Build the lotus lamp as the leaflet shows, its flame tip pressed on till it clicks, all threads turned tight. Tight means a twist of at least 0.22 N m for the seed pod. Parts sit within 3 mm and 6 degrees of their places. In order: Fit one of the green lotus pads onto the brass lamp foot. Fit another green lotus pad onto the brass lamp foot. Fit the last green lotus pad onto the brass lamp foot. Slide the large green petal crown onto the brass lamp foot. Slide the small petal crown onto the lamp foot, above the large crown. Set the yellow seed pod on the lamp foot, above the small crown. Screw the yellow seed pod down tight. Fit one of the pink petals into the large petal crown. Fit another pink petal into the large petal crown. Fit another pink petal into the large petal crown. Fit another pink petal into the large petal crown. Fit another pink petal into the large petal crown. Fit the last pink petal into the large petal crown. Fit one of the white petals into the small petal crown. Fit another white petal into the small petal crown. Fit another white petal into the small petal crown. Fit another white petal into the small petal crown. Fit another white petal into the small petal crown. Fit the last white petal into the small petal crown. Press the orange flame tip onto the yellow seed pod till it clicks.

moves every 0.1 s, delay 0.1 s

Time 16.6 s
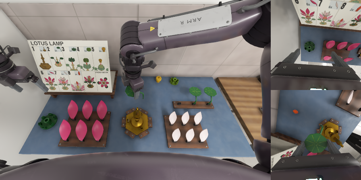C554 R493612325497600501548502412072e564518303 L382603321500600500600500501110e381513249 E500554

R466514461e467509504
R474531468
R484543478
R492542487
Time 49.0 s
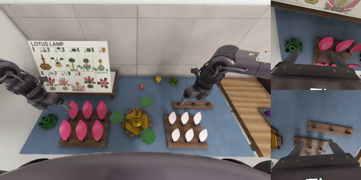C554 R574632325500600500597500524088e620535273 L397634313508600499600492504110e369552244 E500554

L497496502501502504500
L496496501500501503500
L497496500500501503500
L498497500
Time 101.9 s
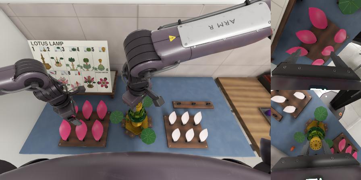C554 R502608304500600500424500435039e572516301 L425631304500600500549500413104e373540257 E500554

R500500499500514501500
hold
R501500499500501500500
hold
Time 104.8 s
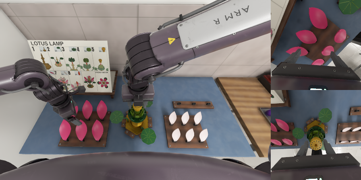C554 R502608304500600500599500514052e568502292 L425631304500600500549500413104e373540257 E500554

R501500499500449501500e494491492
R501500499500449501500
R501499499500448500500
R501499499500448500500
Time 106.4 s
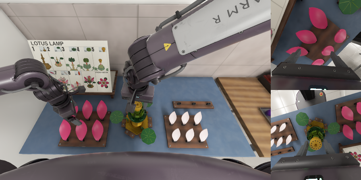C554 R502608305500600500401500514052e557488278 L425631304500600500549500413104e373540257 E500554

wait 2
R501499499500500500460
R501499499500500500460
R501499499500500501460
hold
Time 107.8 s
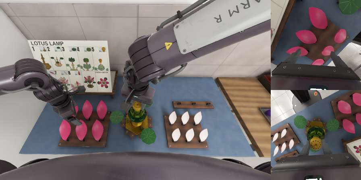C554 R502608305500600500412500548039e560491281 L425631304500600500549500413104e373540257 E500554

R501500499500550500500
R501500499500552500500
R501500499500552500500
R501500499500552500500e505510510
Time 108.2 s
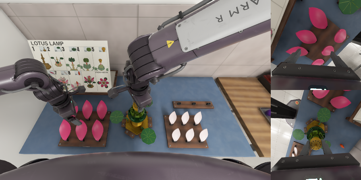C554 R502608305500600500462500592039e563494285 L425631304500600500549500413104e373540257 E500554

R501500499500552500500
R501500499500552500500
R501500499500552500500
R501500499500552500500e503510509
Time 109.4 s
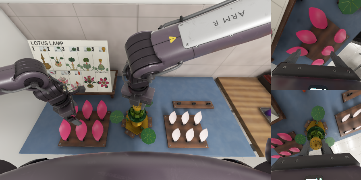C554 R502608305500600500586500449039e571509297 L425631304500600501549500413104e373540257 E500554

R501500499500552500500e502510506
R501500499500552500500
R501500499500552500500
R501500499500552500500e502509505
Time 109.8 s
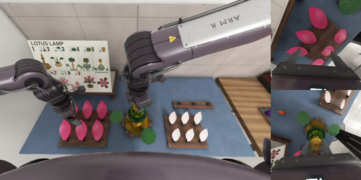C554 R502608305500600500524500403039e572514300 L425631304500600500549500413104e373540257 E500554

R501500499500552500500
R501500499500552500500e500501501
R501500499500549500500e499497499
R501500499500544500500
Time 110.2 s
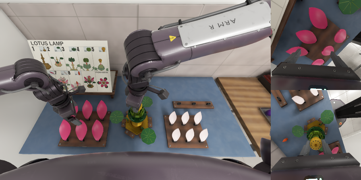C554 R502608304500600500448500415039e572514300 L425631304500600501549500413104e373540257 E500554

R501500499500536500500
R501500499500525500500e500503502
R501500499500514500500
R501500499500505500500
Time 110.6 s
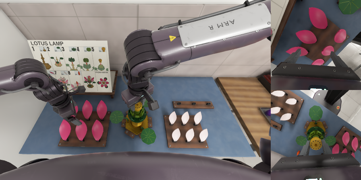C554 R502608304500600500416500446039e573516301 L425631304500600500549500413104e373540257 E500554

hold
hold
R501500499500500500513
hold
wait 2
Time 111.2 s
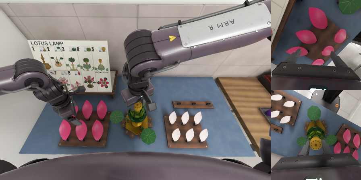C554 R502608305500600500413500450043e573516301 L425631304500600500549500413104e373540257 E500554

hold
hold
R501500499500497500500
R501500499500490500500
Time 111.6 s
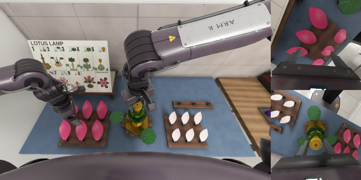C554 R502608304500600500414500449052e572516301 L425631304500600500549500413104e373540257 E500554

R501499499500480501500
R501499499500469501500
R501499499501459500500e497491496
R501499499501453500500
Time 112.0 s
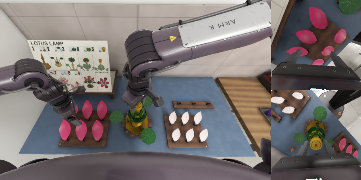C554 R502608305500600500445500416052e572514300 L425631304500600500549500413104e373540257 E500554

R501500498500449500500e496489494
R501500499500448500500
R501499499500448500500
R501499499500448500500e495490494
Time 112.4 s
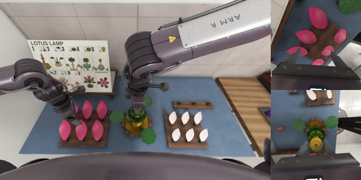C554 R502608305500600500511500401052e571510298 L425631304500600500549500413104e373540257 E500554

R501499499500448500500
R501500498500449500500
R501500499500449501500e495489493
R502499499500448500500
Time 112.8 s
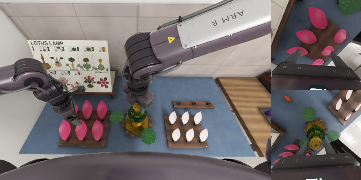C554 R502608304500600500584500446052e569505294 L425631304500600500549500413104e373540257 E500554

R501499499501448500500
R501499499500448501500
R501499499500448501500e494489491
R501499499500448500500
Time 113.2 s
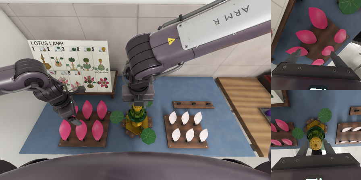C554 R502608305500600500599500514052e568502292 L425631304500600500549500413104e373540257 E500554

R501500499500448500500
R501500499500448501500
R501499499500449501500e492490490
R501499499501449500500
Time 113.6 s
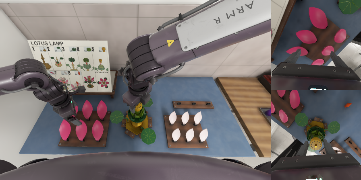C554 R502608305500600500551500586052e564495286 L425631304500600500549500413104e373540257 E500554

R501499499501448500500
R501500499500448500500
R501500499500448500500e489491490
R501499499500448500500
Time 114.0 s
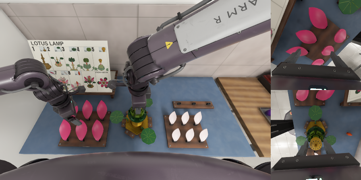C554 R502608305500600500474500597052e560491282 L425631304500600500549500413104e373540257 E500554

R501499499500449500500
R501499499500449500500e497499498
R501499499500451500500
R501500499499455500500e501502503
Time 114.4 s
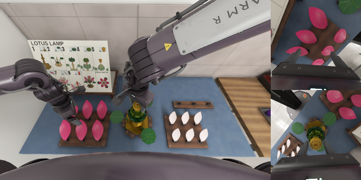C554 R502608305500600500419500558052e558489280 L425631304500600500549500413104e373540257 E500554

R501500499500464500500
R501500499500476500500
R501499499500486500500
hold
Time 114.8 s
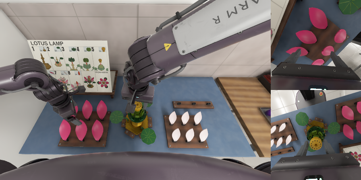C554 R502608305500600500401500513052e557489279 L425631304500600500549500413104e373540257 E500554

hold
R502500499500500500500
hold
hold
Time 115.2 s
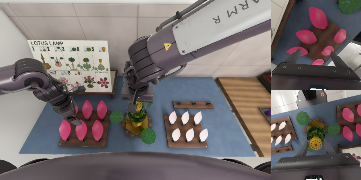C554 R502608305500600500401500511052e557489279 L425631304500600500549500413104e373540257 E500554

R501499499500500500460
R500499499500500500460
R501499499501500500460
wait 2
R501500499500500500460
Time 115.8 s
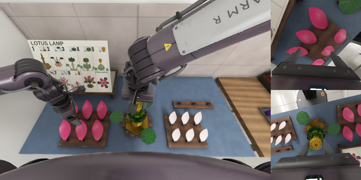C554 R502608305500600501401500511039e557489279 L425631304500600500549500413104e373540257 E500554

hold
hold
R501500499500504500500
R501500499500511500500
R501500499500520500500
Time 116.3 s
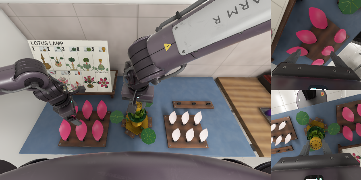C554 R502608305500600500401500516039e558489279 L425631304500600500549500413104e373540257 E500554

R501500499500531500500
R501500499500540500500
R501500499500547501500
R501500499500551501500
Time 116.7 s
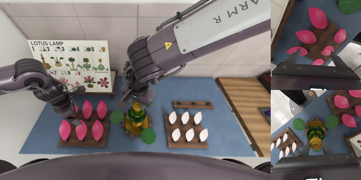C554 R502608305500600500422500563039e561493283 L425631304500600500549500413104e373540257 E500554

R501500499500552501500e507509511
R500500499500552501500
R500500499500552500500
R500500499500551500500
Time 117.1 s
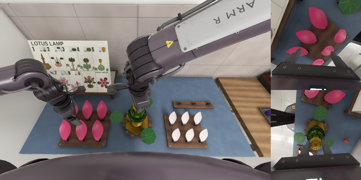C554 R502608305500600500490500600039e564497288 L425631304500600500549500413104e373540257 E500554

R500500499500552501500e506511509
R500500499500552501500
R500500499500551500500
R500500499500552500500
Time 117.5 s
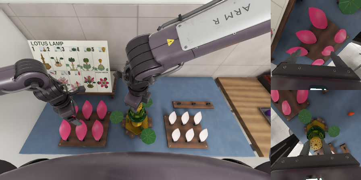C554 R502608304500600500564500577039e567502292 L425631304500600500549500413104e373540257 E500554

R500500500501552500500e504510508
R500500500501552500500
R500500500501552500500
R501500500501552500500e503509506
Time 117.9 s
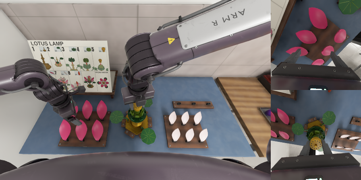C554 R502608304500600500600500508039e570507296 L425631304500600501549500413104e373540257 E500554

R501500500500552500500
R501500500500552500500
R501500500500551500500e501510506
R501500500500552500500
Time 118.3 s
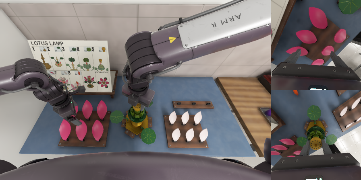C554 R502608305500600500581500442039e571510298 L425631304500600501549500413104e373540257 E500554

R501500500500552500500
R501500500500552500500e501510506
R501500500500552500500
R501500499500551500500e499500500
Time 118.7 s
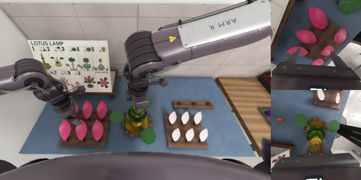C554 R502608305500600500515500401039e572514300 L425631304500600501549500413104e373540257 E500554

R501500499500550500500e498496498
R501500499500544500500
R502500499500536500500
R502500499500529500500
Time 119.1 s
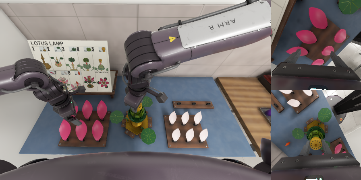C554 R502608305500600500440500420039e573516301 L425631304500600500549500413104e373540257 E500554

R501500499500524500500e499503502
R501500499500521500500
R501500499500518500500
R501500499500514500500
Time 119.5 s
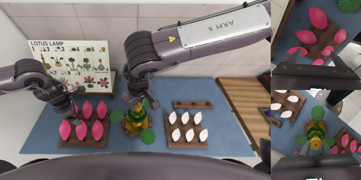C554 R502608305500600500420500440039e573517301 L425631304500600501549500413104e373540257 E500554

hold
hold
R502500499500503500513
hold
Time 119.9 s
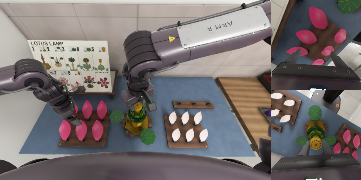C554 R502608305500600500414500449039e573518302 L425631304500600500549500413104e373540257 E500554

R501500499500502500500
hold
hold
hold
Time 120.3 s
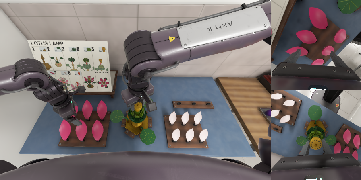C554 R502609305500600500414500450052e573518302 L425631304500600500549500413104e373540257 E500554

R501497498
R502489498e501488493
R505480499500498500500e504477486
R519474501500489500500e518478481
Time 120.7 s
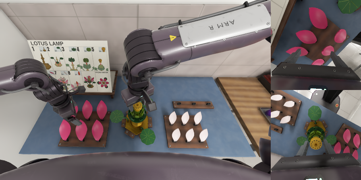C554 R502605304500600500413500450052e574512298 L425631304500600500549500413104e373540257 E500554

R535475504500479500500
R548492505500470500500
R556512506500466500500
R557525507499465500500e542513482
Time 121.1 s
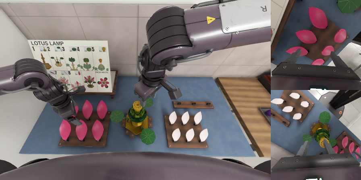C554 R516598307500600501432500427052e587509292 L426631304500600501549500413104e373540257 E500554

R555529507500465500500e538515481
R553530506501465500500e535518481
R554531505501465499500e534524481
R555531506500466499500
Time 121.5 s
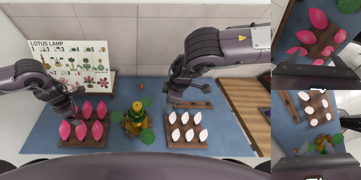C554 R539611310499600500478500402052e605517282 L425631304500600500549500413104e373540257 E500554

R555530507500466500500
R552529506501467500500
R547527506501470499500e521527480
R536520505501477499500e515525485
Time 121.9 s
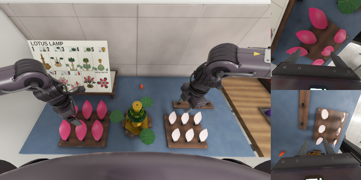C554 R565626313499600500535500406052e621532270 L425631304500600500549500413104e372540257 E500554

R524513503501485499500
R512506501501493499500
hold
hold
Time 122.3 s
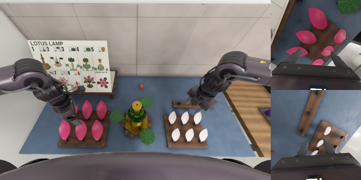C554 R574631315500600500552500415052e623536266 L425631304500600500549500413104e372540257 E500554

R499499499500500500500
hold
R500495499e499495503 L500496499e501494503
R500488499e499489503 L500489499e501487503
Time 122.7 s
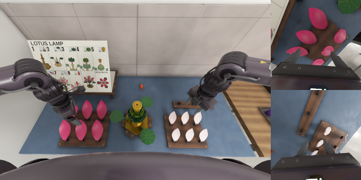C554 R574631315500600500552500415052e624535266 L425631304500600500549500413104e373539257 E500554

R500482499e499481502 L500482499e501480502
R500477499e499478501 L500476499e501478501
R500473499e499478501 L500472499e501478501
R500474499e499478501 L500475499e501478502
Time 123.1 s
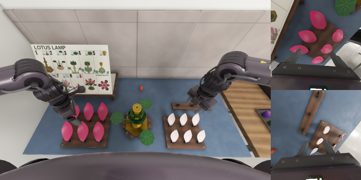C554 R574630315500600500552500415052e624535266 L425630304500600501549500413104e372539257 E500554

R500478499e499478502 L500479499e501478503
R500478499e499478502 L500478499e501478502
R501478499e499478502 L500478499e501478502
R501479499e499478502 L500479499e501478503
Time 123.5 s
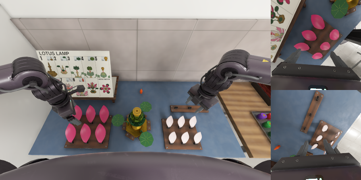C554 R574629315500600500552500415052e624534266 L425629304500600500549500413104e372539257 E500554

R500479499e499478503 L500479499e501477503
R500482499e498478504 L500481499e501477503
R500488499e498482504 L500487499e501482504
hold
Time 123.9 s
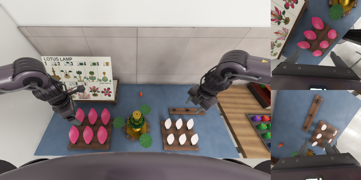C554 R574630315500600500552500415052e624536266 L425630304500600501549500413104e373540257 E500554

hold
hold
hold
R500498498
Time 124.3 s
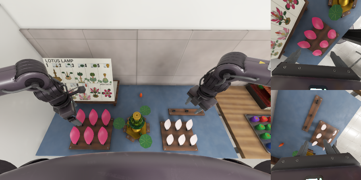C554 R574632315500600500552500415052e623536266 L425631304500600500549500413104e373540257 E500554

L501500498500498500467
L505504495500493500500
L512511491500486500500
L521519486500475500500e507504519
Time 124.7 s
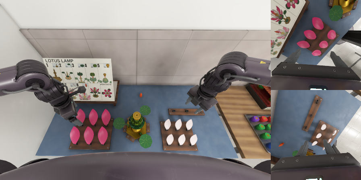C554 R574631315500600500552500415052e624536266 L427633303500600500556500417104e373540259 E500554

L528525482500466500500e508508525
L533529479500460500500e511512531
L534532478500458499500e517518535
L532533479500461499500e517524532
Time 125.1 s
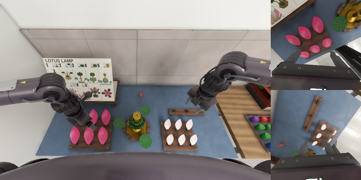C554 R574631315500600500552500415052e623536266 L440645295499600500590501457101e379546273 E500554

L526531482500467499500e516525527
Re498498503 L516526488500478499500e512522515
L508518494500489500500e505521506
L503509497
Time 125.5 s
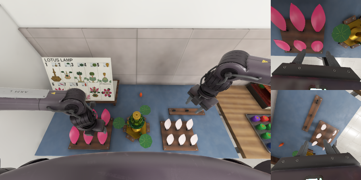C554 R574631315500600500552500415052e623536266 L449657289500600499600500498071e384556281 E500554

hold
hold
hold
hold
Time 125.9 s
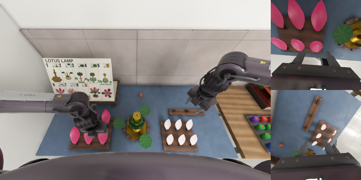C554 R574631315500600500552500415052e623536266 L450659289500600499600500500071e384557281 E500554

hold
hold
L499499499
hold
L499500499
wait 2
L500501499
L500510499
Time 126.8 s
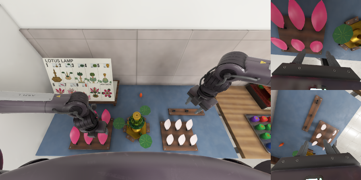C554 R574631315500600500552500415052e623536266 L449659289500600499600500500071e384557281 E500554

L500521499
L500530499501500499500
L501535499e504523499
L500529499e504520499
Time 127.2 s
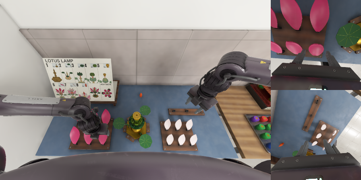C554 R574631315500600500552500415052e623536266 L450672289500600500600500500071e385564281 E500554

L500519499
L500509499
hold
L499499499
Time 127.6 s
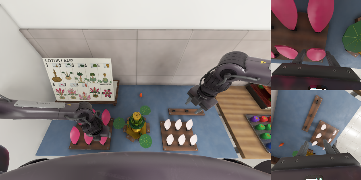C554 R574631315500600500552500415052e623536266 L450677288500600500600500499071e386567281 E500554

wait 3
L500499499500500500460
L500499499500500500460
L500500499500500500460
hold
